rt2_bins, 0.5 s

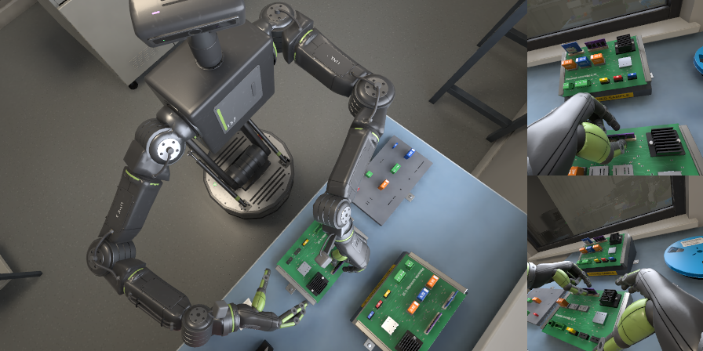R 498 -282 104, -2 85 -53, 100 3 1, 96, tips 15 -12 123, 21 106 124, 4 106 125, -13 107 122, -28 104 102. L 573 -141 66, 6 -38 -92, -96 -28 6, 7, tips 15 -31 125, 16 -63 125, 6 -44 71, -10 -40 64, -21 -39 59. Base. Camera 433 -226 842, -23 17 -96, 74 67 -6

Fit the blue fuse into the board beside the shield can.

0 128 128 128 128 128 128 0 128 128 128 128 128 128 128 128 128 128 128 128 128 128 128 122 159 153 127 127 124 235 128 128 128 128 128 128 128 128 130 128 128 129 128 128 128 128 128 128
